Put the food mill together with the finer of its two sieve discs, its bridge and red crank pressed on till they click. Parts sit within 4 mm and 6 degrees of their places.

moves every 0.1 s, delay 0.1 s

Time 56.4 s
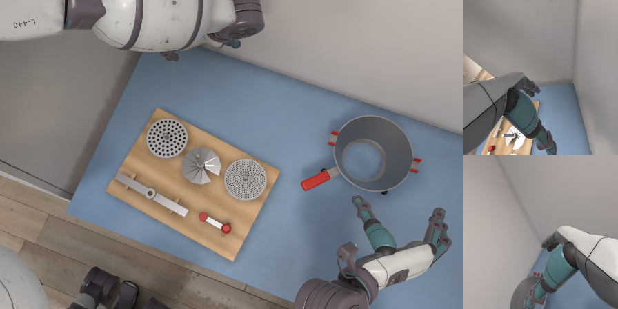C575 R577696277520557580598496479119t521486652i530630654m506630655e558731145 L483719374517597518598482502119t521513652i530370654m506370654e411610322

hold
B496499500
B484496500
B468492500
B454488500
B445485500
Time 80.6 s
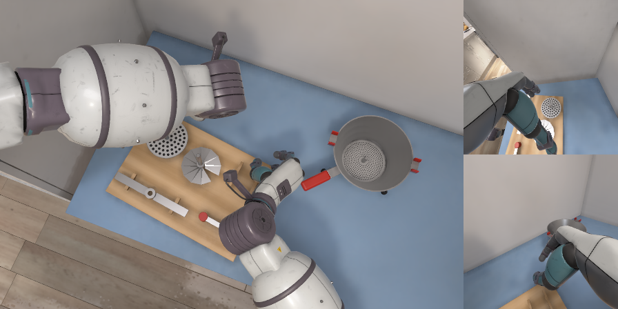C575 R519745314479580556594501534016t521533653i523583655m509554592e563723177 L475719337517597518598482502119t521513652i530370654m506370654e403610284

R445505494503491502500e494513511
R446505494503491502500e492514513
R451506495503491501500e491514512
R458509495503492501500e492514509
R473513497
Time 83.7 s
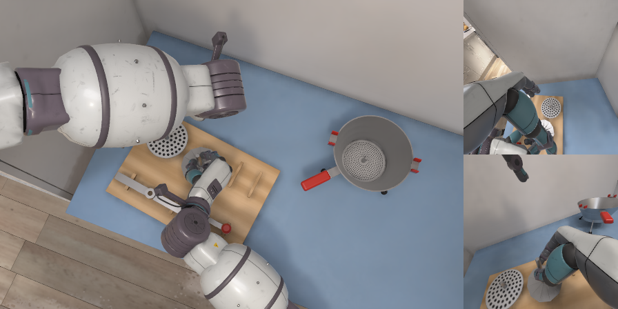C575 R479765319466575556586500552002t521541653i524572655m509554592e551742191 L475719337517597518598482502119t521514652i530370654m506370654e403610284

Rt501500500i500498499
Rt501505499i501494498m500500499
Rt501510497i501490496m500499496
Rt501513496i502488496
Rm500500496
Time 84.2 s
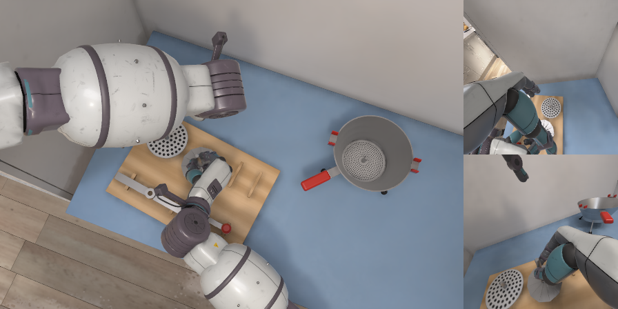C575 R479765319466575556586500552000t521542653i524570655m509554590e551742191 L475719337517597518598482502119t521514652i530370654m506370654e403610284

Ri502487496m500500496
Rm500500496
Rm500500496
hold
R500495500m500500496
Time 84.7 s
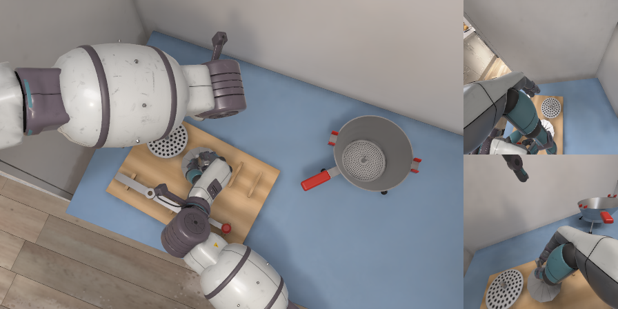C575 R479765319466575556586500552000t521543653i524569655m509554583e551742191 L475719337517597518598482502119t521514652i530370654m506370654e403610284

R500487500
R500479500e503490506
R500475500t503512497m500501498e504487507
R502468500e505485507
R505461500e507482507
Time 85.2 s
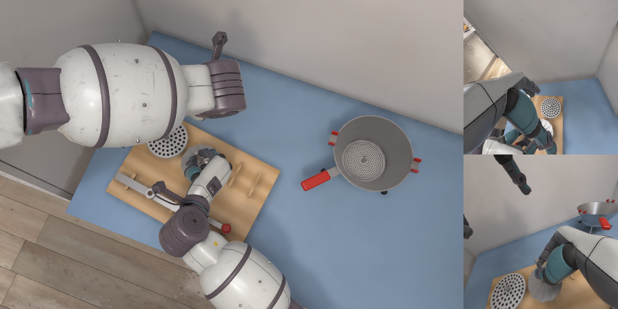C575 R479755319466575556586500552000t520543653i524569655m509555579e553738193 L475719337517597518598482502119t521514652i530370654m506370654e403610284

R518459500500501500500e510478501
R535466500500504500500e513478490
R549473500500507500500e514479483
R555478501500508500500e514481480
R556481501500508500500e513483478
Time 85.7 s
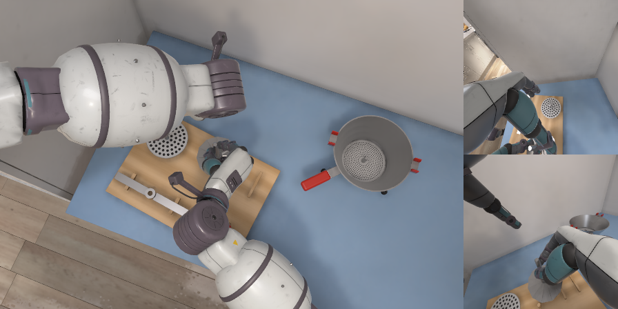C575 R497739320471575559590500545000t521543653i524569655m509555579e559727188 L475719337517597518598482502119t521513652i530370654m506370654e403610284

R556482501500508500500e511483479
R555482501500508499500e510484481
R556482501500508499500e509485483
R556482501500508500500e508486484
R556481501500508500500e507486485
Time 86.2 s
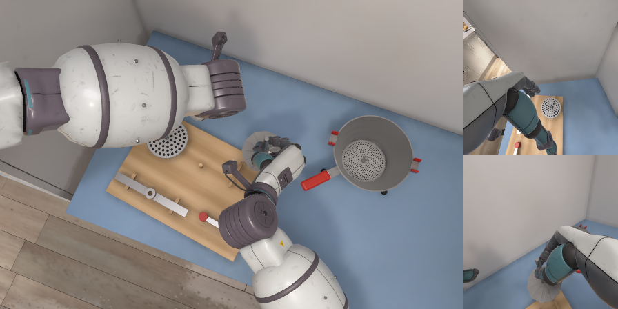C575 R523731320478575562594500533000t521543653i524569655m509555579e563721180 L475719337517597518598482502119t521513652i530370654m506370654e403610284

R556483501500508500500e506487487
R556487501500509500500e505489489
R557491501500509499500e504492490
R558494502501509499500e503494491
R559498501501508500500e502495492
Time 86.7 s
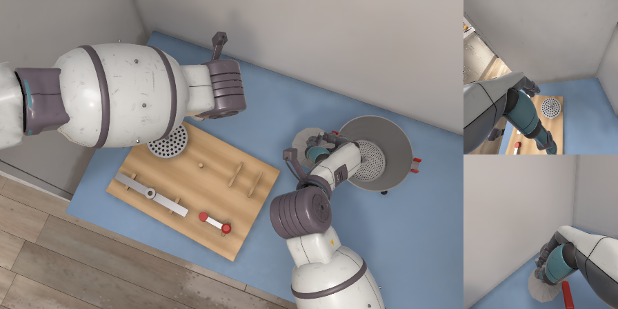C575 R555724320488576564598500518000t521543653i524569655m509555579e566714173 L475719337517597518598482502119t521514652i530370654m506370654e403610284

R559499501500508500500e502495493
R557501501500509499500e501497497
R554504502501509499500e500499500
R544513501501508500500
R531522501
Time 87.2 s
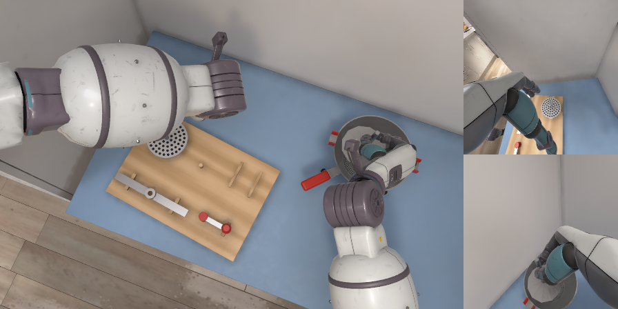C575 R582725321496575566600500506000t521543653i524569655m509555579e566713171 L475719337517597518598482502119t521513652i530370654m506370654e403610284

R517532501500502499500
R507536500500501499500
R501535500e498510496
R499528500
R500518500
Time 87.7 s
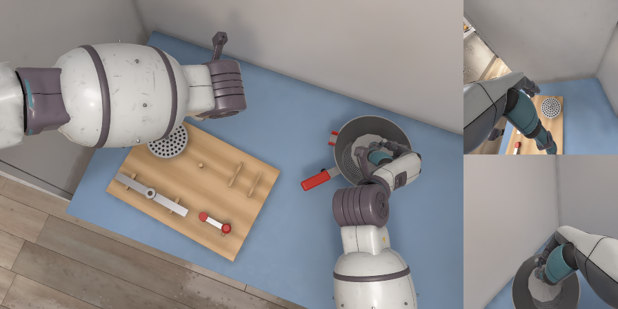C575 R589743321498575566600500502000t521543653i524569655m509555579e565718170 L475719337517597518598482502119t521513652i530370654m506370654e403610284

hold
R499502499
hold
Rt504512497i502488496m500501500
hold
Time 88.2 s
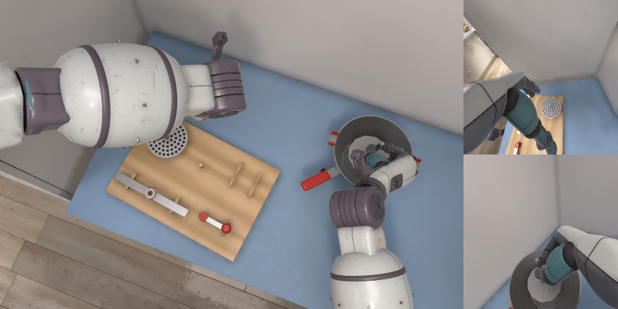C575 R588745321498575566600500502000t521543653i524569655m509555579e565719169 L475719337517597518598482502119t521513652i530370654m506370654e403610284

R501501500500500501500
R502503499501500503500
R502505499501500503500
R502505498501500502500
R501504499
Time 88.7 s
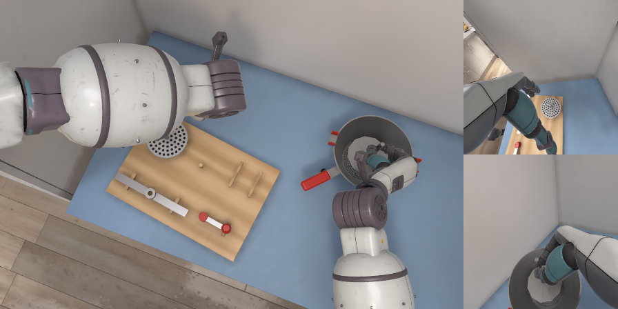C575 R589747320496575566600503502000t521543653i524569655m509556579e565720169 L475719337517597518598482502119t521513652i530370654m506370654e403610284

R500504499
R500505500
R500506500
R500506500
R500505500
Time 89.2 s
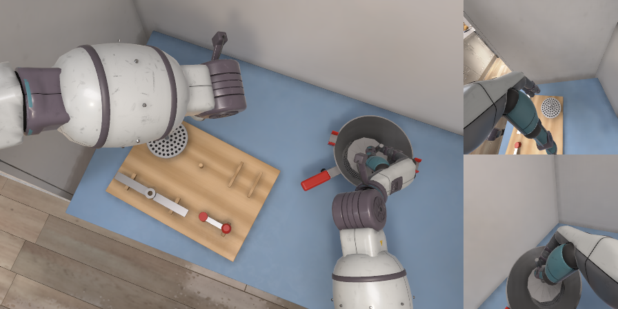C575 R589750320496574567600503502000t521543653i524569655m509556579e565721168 L475719337517597518598482502119t521513652i530370654m506370654e403610284

R500504500
R500504500
R499505499
R500505499
R500505500
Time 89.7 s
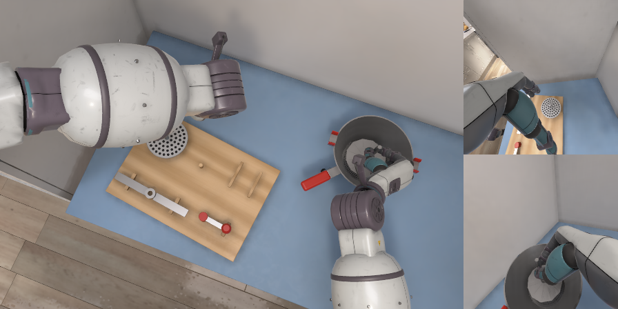C575 R589752320496574567600504502000t521543653i524569655m509556579e564722168 L475719337517597518598482502119t521513652i530370654m506370654e403610284

R500505500
R499505500
R500504500
R500502500
R500501499
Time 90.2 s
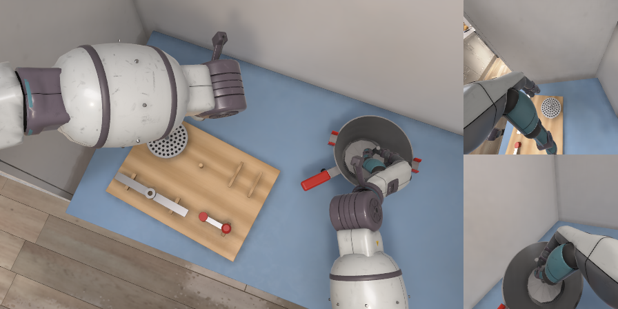C575 R589755321496574567600503502000t521543653i524569655m509556579e564723168 L475719337517597518598482502119t521514652i530370654m506370654e403610284

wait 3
Rt502506498i501494498
R500500500t499500500i499500500
Rt500499500i500501500e501497500
hold
R500500500t501500500i500501500
